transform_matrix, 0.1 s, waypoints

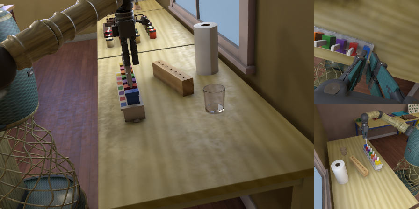R 685 -263 232, 0 0 -100, 15 -99 0, 10. Camera 802 -1383 604, -3 89 -45, 99 -2 -11
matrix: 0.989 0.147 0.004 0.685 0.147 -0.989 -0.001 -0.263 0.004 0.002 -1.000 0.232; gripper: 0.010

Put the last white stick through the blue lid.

matrix: 0.989 0.148 0.004 0.686 0.148 -0.989 -0.001 -0.263 0.004 0.001 -1.000 0.224; gripper: 0.008
